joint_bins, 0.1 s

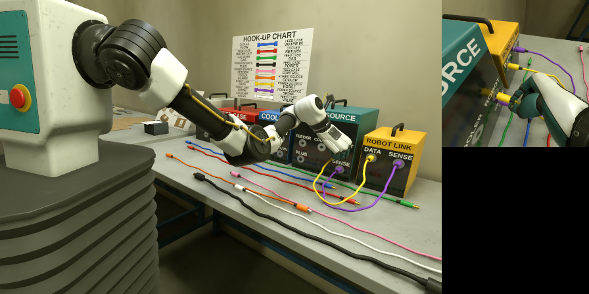R joints 41 32 63 -7 -80 113, 574 -609 111, 58 -7 -81, -40 -89 -21, 0, tips 15 38 125, 16 56 126, 7 44 74, -10 40 66, -22 39 59. Torso joints 319. Base. Camera -379 -506 377, 90 32 -28, 35 -94 3

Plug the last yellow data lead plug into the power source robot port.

128 128 128 128 128 128 1 129 133 125 129 121 125 128 128 127 128 128 127 128 128 127 128 128 128 128
